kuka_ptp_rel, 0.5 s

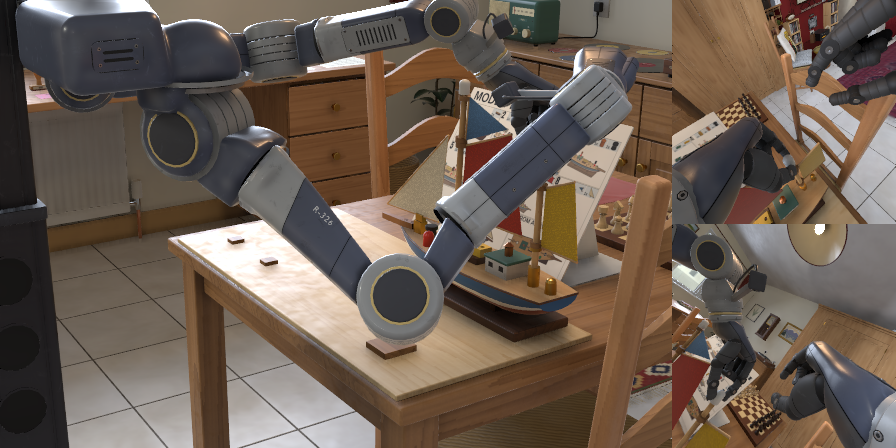R joints 56 60 -35 79 100 -62 -45, 611 -300 375, 59 49 -65, 50 41 76, 12, tips 15 28 124, 15 66 125, 7 43 74, -10 40 66, -22 39 59. L joints -15 94 -74 41 68 -64 48, 614 -211 287, -9 -31 -95, -96 26 0, 4, tips 17 -33 124, 16 -60 126, 7 -44 67, -10 -41 59, -21 -40 54. Torso joints 523. Base. Camera -359 -1230 651, 50 81 -32, 85 -52 -1

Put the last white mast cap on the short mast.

R: GRIP(11.7)
L: PTP_REL {A1 0.16, A2 -0.63, A3 -0.10, A4 0.36, A5 -0.39, A6 0.44, A7 0.24}
L: GRIP(0.0)
L: SET_thumb({thumb_x -1.6, thumb_y -0.7, thumb_z 0.3})
